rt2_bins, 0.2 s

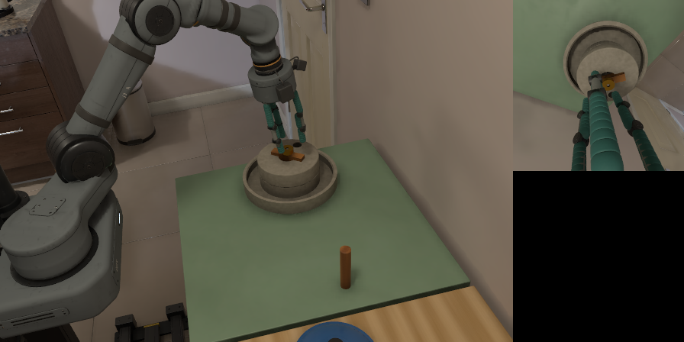R 558 301 940, 15 2 -99, -95 29 -13, 54. Camera 363 -666 1593, 9 80 -60, 97 -19 -11

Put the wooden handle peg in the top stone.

0 128 108 135 126 106 142 148
